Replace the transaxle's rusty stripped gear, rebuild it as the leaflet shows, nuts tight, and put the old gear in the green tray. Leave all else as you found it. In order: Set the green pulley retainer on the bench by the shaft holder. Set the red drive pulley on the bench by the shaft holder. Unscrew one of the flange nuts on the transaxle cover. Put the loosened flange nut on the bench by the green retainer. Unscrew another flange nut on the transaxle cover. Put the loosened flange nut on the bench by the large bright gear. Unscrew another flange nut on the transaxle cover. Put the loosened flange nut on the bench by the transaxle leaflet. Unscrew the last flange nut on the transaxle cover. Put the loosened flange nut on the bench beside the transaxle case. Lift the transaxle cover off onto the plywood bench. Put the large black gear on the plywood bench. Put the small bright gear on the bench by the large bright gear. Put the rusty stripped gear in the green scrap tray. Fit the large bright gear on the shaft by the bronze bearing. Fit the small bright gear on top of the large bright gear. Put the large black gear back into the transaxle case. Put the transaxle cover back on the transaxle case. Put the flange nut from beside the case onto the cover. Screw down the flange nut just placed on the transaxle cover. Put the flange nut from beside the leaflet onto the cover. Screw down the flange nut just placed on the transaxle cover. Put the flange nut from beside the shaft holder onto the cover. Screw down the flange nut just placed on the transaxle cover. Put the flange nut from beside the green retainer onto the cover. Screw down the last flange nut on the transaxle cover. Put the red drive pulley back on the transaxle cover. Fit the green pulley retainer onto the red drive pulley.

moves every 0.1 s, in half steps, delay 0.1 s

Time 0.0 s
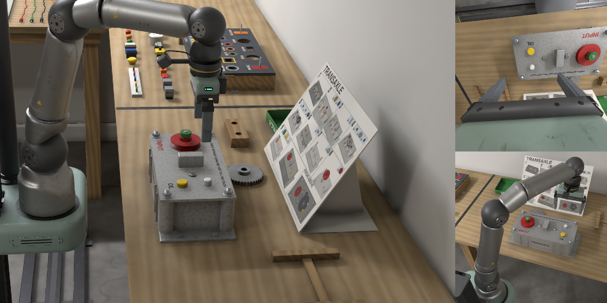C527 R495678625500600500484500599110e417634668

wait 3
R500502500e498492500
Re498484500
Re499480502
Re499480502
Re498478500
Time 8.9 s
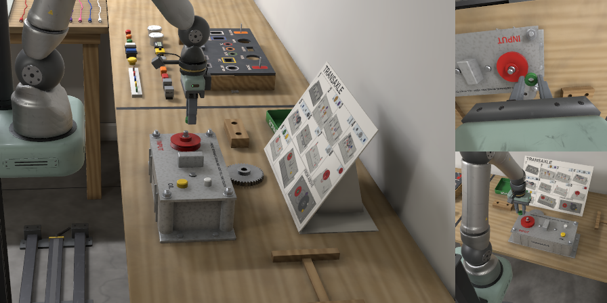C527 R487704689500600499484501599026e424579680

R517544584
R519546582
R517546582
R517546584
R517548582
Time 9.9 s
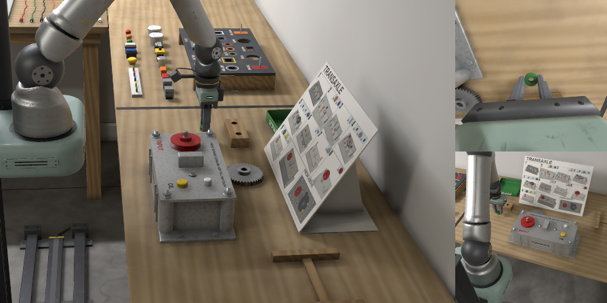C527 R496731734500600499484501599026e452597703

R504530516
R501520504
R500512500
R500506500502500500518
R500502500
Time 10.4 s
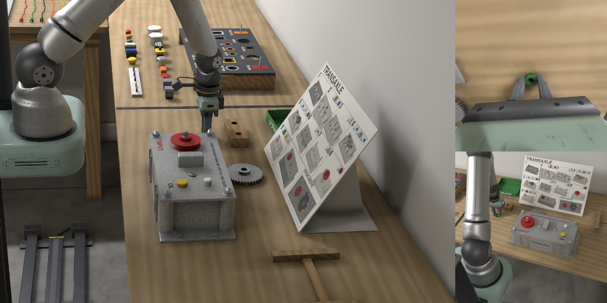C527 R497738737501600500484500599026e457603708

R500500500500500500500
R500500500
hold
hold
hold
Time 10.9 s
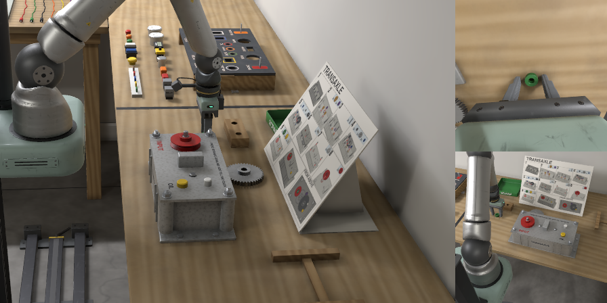C527 R497738737501600500484500599044e457603708

hold
R500482500
R499462496
R495442479
R492430459
R488432435
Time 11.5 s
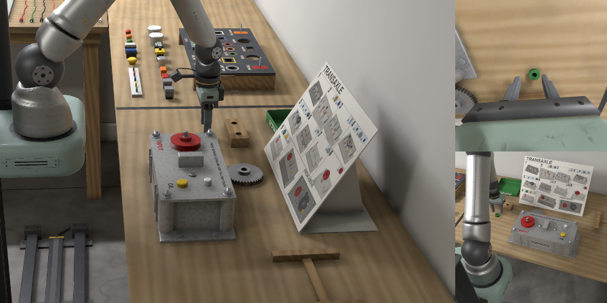C527 R496730735501600500484500599044e453598704

R484440420
R482446412
R481450410
R481454408
R482458405
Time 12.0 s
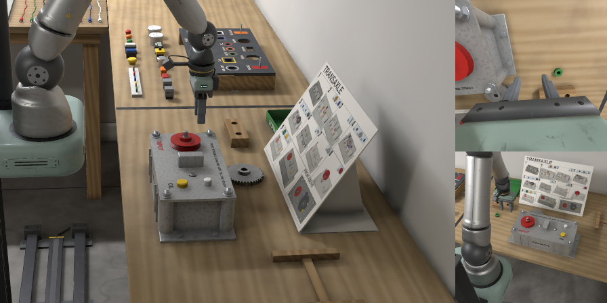C527 R492712711501600500484500599044e438585689

R480460404
R480460404
R480464404498500500500
R483472407
R486490429
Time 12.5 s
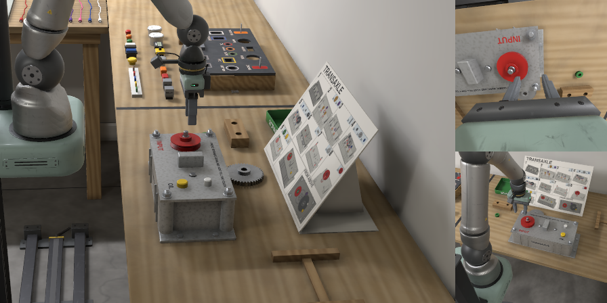C527 R486701684501600500484500599044e423579680

R490504453
R496508476
hold
hold
R500500500
R500502500
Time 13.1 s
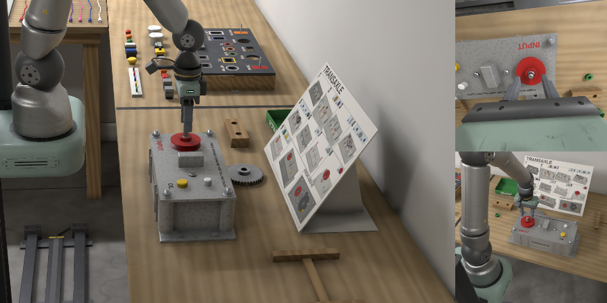C527 R484701675501600500484500599044e421578677

R500514500
R500528500
R500532500
R500530500
R500520500
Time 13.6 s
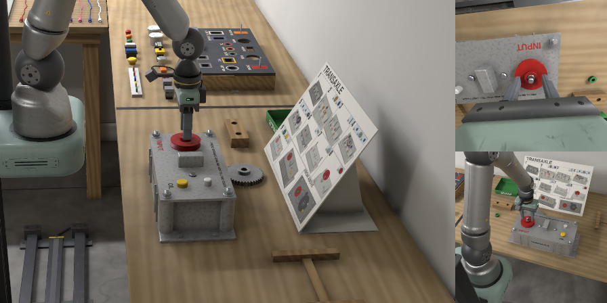C527 R484707675501600500484500599044e425579677

R500510500
hold
hold
R500500502500500500460
R500500502500500500460
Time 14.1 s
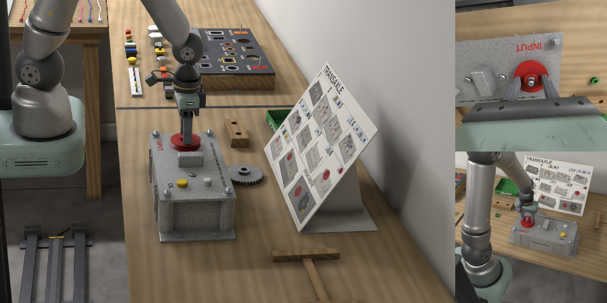C527 R484709675501600500484500599044e427580676

R500500500500500500471
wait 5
R500478500
R500456500
R500444500
R501444504
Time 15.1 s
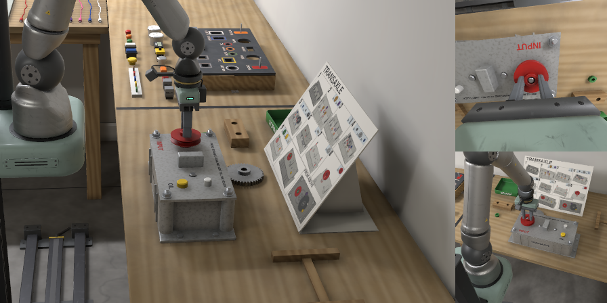C527 R484704675501600500484500599029e423579677

R503460520
R507482544
R512504571
R512518590
R514526597
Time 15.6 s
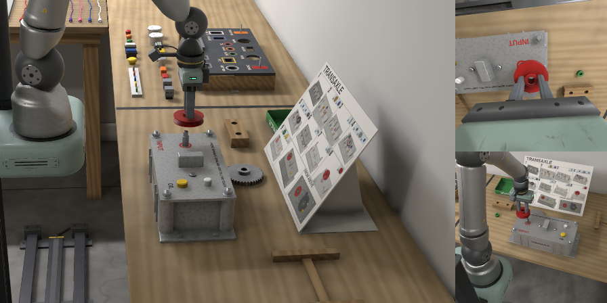C527 R486696682501600500485500599029e418577680

R515530599e549514514
R515534599e554518519
R514534596502500500500
R514534597
R514536597
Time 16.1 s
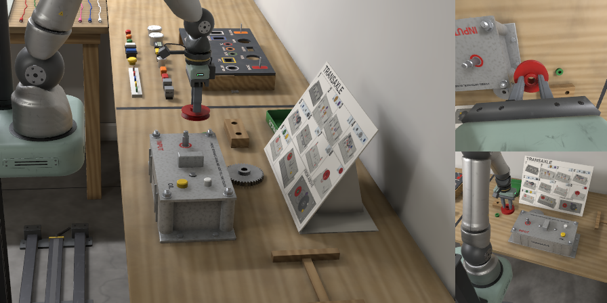C527 R489704709500600499484501599029e432582686

R514538596
R513538594
R513540594
R513544592
R512550590
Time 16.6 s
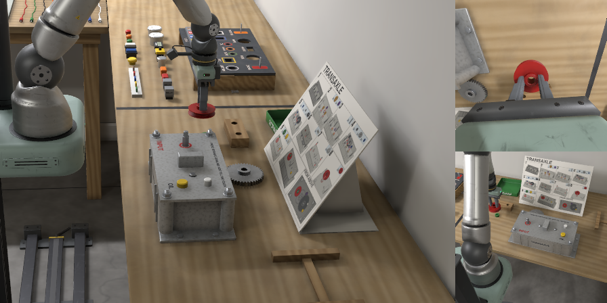C527 R493715736500600499484501599029e445591700

R512554581
R509554560
R505550538
R502534518
R501520504
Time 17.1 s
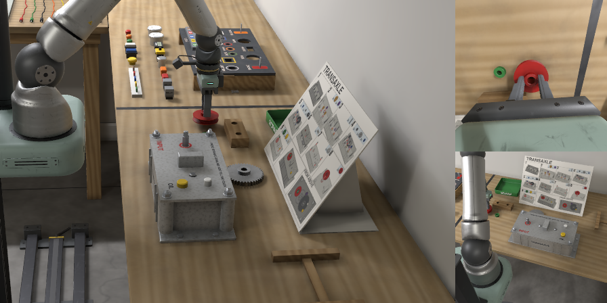C527 R496730757500600499484501599029e455603715

R501510498
R500506498500500500516
R500504500
hold
hold
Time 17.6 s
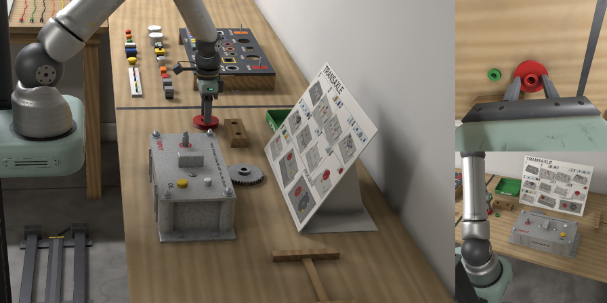C527 R496734758501600500484500599045e456605716

hold
hold
R500482500500512500500
R499464496500526500486
R490456478500538500500
R481458457500546502500
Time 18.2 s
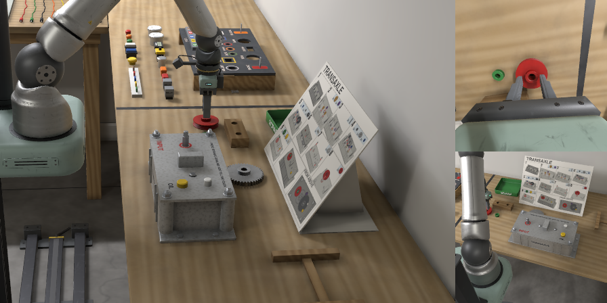C527 R496730757501600500494500600036e454603715

R471462433500558502500
R464466416500568500500
R460470409500570500500
R460474409500570500500
R460476409500570500500
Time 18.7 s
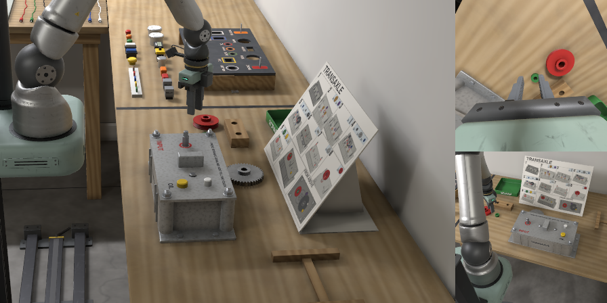C527 R487719736500600500555500584031e441590707

R460476407500570500500
R459478405499570502500
R462478406499572502500
R460478407500572500500
R460478407500570500500
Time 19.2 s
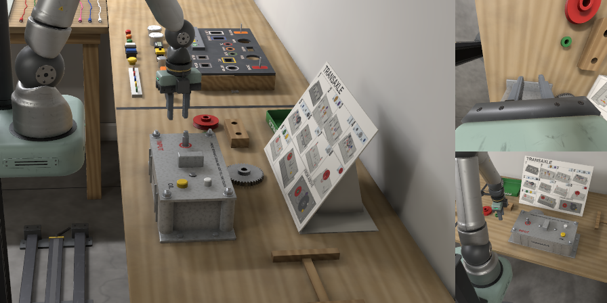C527 R476713710500600500596500529031e427581697

R460480409498568500500
R463480412498566500500
R469484427500556500500
R476488446500542502500
R489494472499522502500
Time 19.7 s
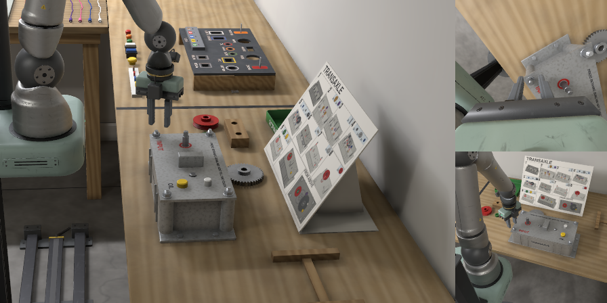C527 R466707687500600501595500469031e413576686

R498498490
hold
hold
R500512500
R500524500
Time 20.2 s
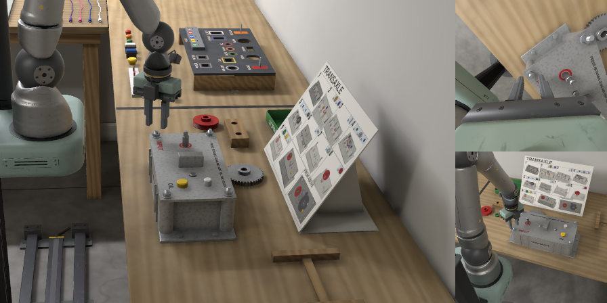C527 R465707685500600500593500464031e411576685

R500524500
R500520500
R500514500
R500508500
R500504500
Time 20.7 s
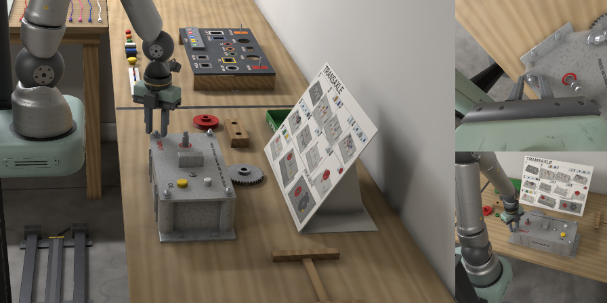C527 R465713685499600500593500464031e417577687

hold
R500500500
R500500500500500498469
hold
R500500500
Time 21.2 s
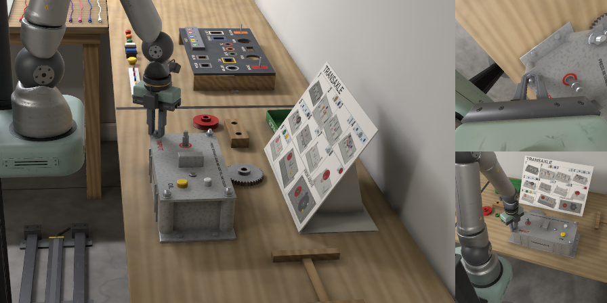C527 R465713685500600499593500464016e418577687

hold
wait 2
R500500500500452500500
R500500500500406500500
R500500500500392500500
R500500500500392500500
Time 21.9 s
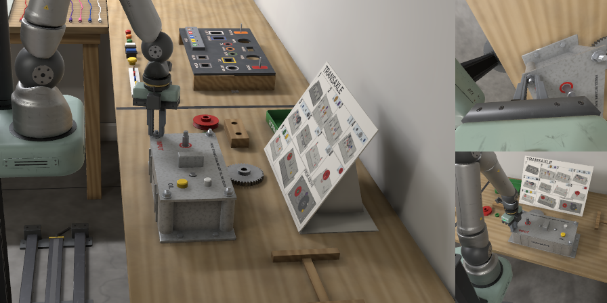C527 R465713685500600500600500499016e418577686

R500500500498392500500
R502500500498390500500
R502500500500390500500
R502500500500392500500
R502500501498392500500
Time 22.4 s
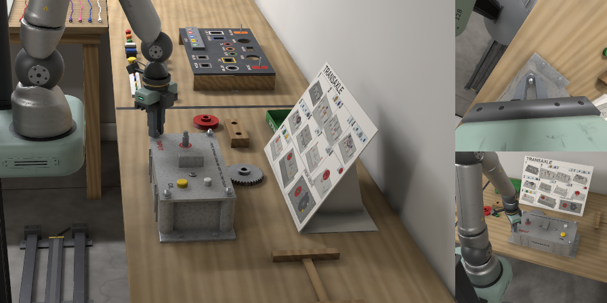C527 R465713685500600500560500580016e418577684

R502500501498390500500
R502498501500390500500
R502498501500390500500
R502498501500390500500
R502498501500392500500
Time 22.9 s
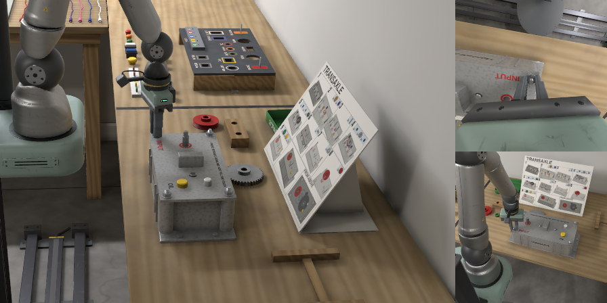C527 R465713685500600500451500587016e418577682

R502498501500392500500
R500498502500390500500
R500498502500390500500
R500500502500390500500
R500500502500390500500
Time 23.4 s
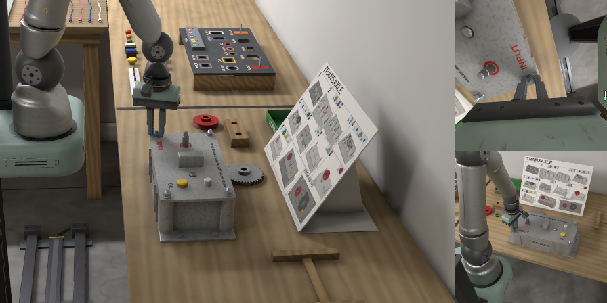C527 R465713685500600500400500502016e418577680

R500500502500392500500
R500500502500392500500
R500500502500398498511
R500500502500438500500
R499500502500480500500
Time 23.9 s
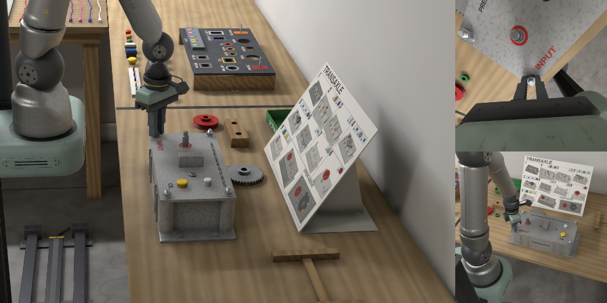C527 R465713685499600500439500420016e418577678

hold
R500498500500508500500
R502500500500548500500
R500500500500592500500
R498500500500610500500
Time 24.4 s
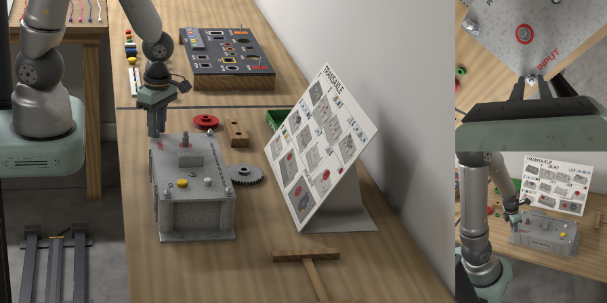C527 R465713685500600500441500419027e418577678

R500500500500612500500
R502500500500614500500
R500500500500614500500
R500500500500614500500
R500500500500614500500
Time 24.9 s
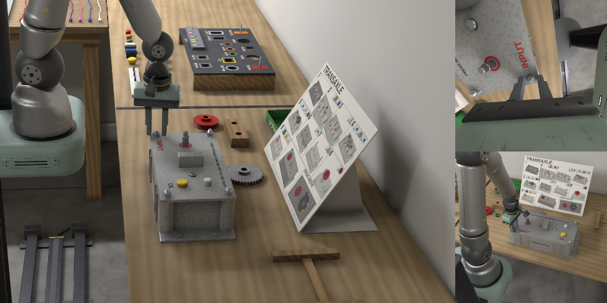C527 R465713685500600500400500502027e418577680

R500500500500614500500
R500500500500612500500
R500500500500612500500
R500500500500614500500
R500500500502614500500
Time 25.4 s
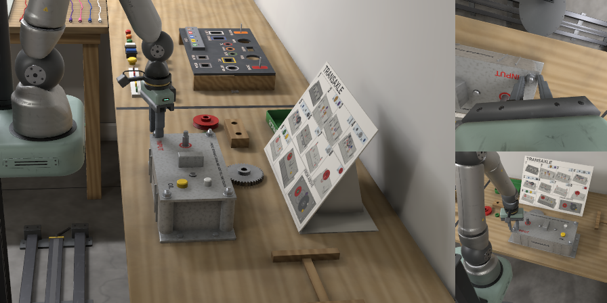C527 R465713685500600500466500594027e418577682

R500500500502614500500
R500500500500612500500
R500500500500612500500
R500500500500614500500
R498500500500614500500
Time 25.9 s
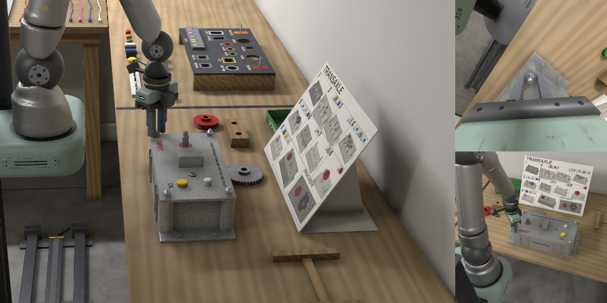C527 R465712685500600500568500574027e417577685

R500500500500614500500
R500500500500614500500
R500500500500614500500
R500500500500612500500
R500500500502612500500
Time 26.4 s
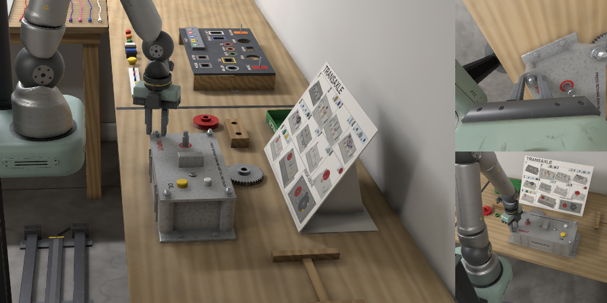C527 R465713685500600499596500473027e417577687

R500500500500606500500
R500500500500566500500
hold
hold
hold
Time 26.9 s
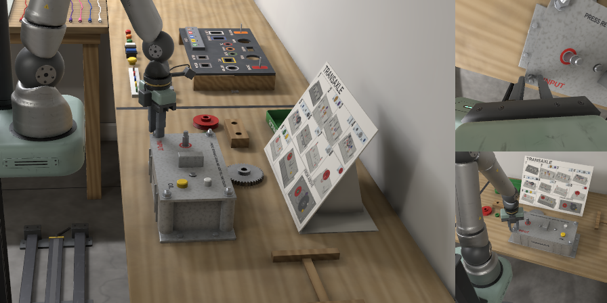C527 R465713685499600500555500416027e418577689

R500500500500500500473
hold
hold
hold
R498500500500492500500
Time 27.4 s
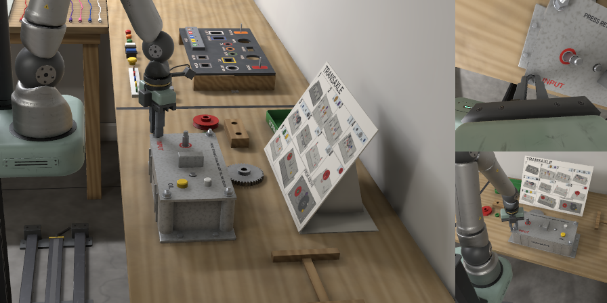C527 R465713685500600500555500416016e418577689

R498500500500452500500
R498500500500408500500
R500500500500390500500
R500500500500386500500
R500500500500386498500
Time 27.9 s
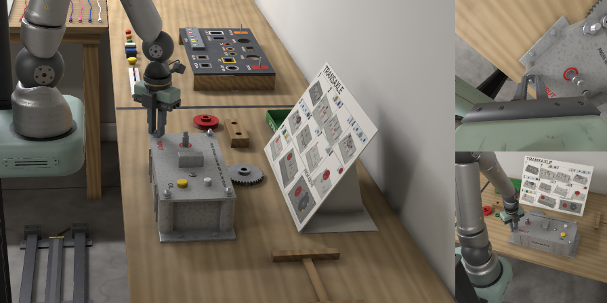C527 R465713685500600500587500450016e418577687

R500500500500386498500
R500500500500386500500
R502500500500386500500
R502500500500388498500
R502500500500386498500
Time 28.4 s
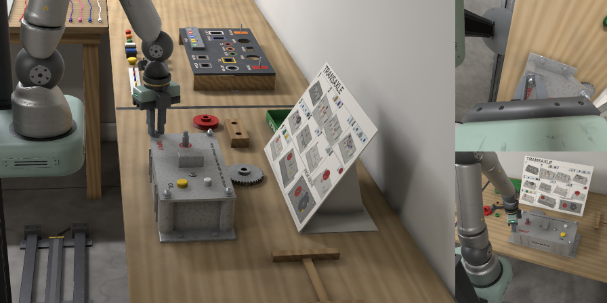C527 R465712685500600500584500554016e417577685

R502500500500386498500
R502500501500386498500
R502500501500386498500
R502500501500386500500
R502500501500388500500
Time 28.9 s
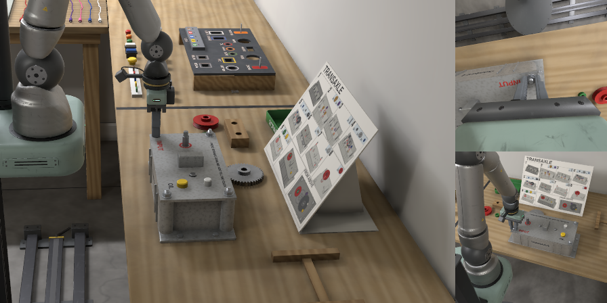C527 R465712685500600500491500600016e417577683

R502500501500388498500
R503500503500386498500
R503500503500386498500
R501500504500386500500
R501500504500386500500
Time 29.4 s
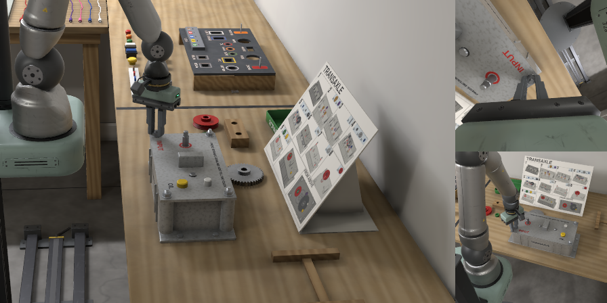C527 R465712685500600500408500538016e417577680

R501500504500386500500
R501500504500386500500
R499500504500386500500
R499500504500394500511
R499500502500434500500
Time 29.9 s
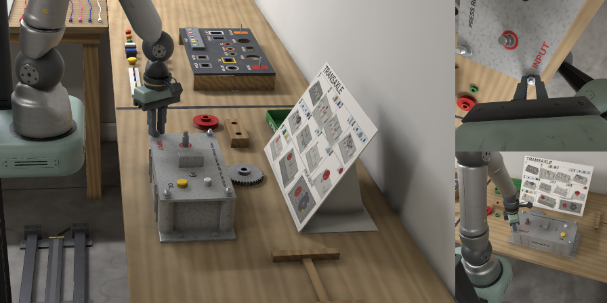C527 R465712685500600500431500428016e418577678

hold
R499500502500496500500
hold
hold
R500500502500510500500
